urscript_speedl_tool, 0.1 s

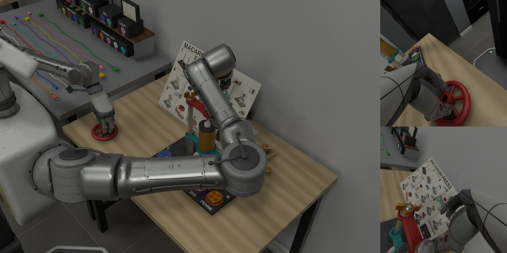R 100 804 1049, 0 100 0, 22 0 97, 58, tips 13 17 134, 26 91 135, 6 91 135, -11 43 71. L -329 1081 1185, 0 100 0, -62 0 78, 23, tips 15 -31 135, 26 -69 136, 6 -70 135, -11 -47 60. Base. Camera 1869, 1 67 74, 100 -2 0

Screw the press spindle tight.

speedl(in_tool([0.015, -0.118, 0.000, 0.00, 0.00, 0.00]), a=5) # right
rq_move(99) # right
set_thumb([-0.001, -0.011, -0.002]) # right
set_index([0.000, 0.000, 0.000]) # right
set_middle([0.000, 0.000, 0.000]) # right
set_ring([0.000, 0.000, 0.000]) # right
speedl(in_tool([0.001, -0.004, -0.002, 0.00, 0.00, 0.00]), a=5) # left
rq_move(236) # left
set_thumb([0.000, 0.000, 0.000]) # left
set_index([0.000, 0.000, 0.000]) # left
set_middle([0.000, 0.000, 0.000]) # left
set_ring([0.000, 0.000, 0.000]) # left
set_base([0.000, 0.000, 0.00])
